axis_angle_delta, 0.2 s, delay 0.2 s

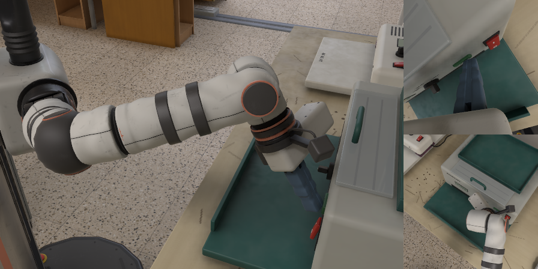R 402 -545 114, 35 -41 -84, -88 -45 -14, 0. Camera 64 -904 569, 32 75 -58, 92 -39 0

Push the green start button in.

position: -3.9 2.5 3.0; rotation: -0.23 0.39 0.89 4.9; gripper: 4.0
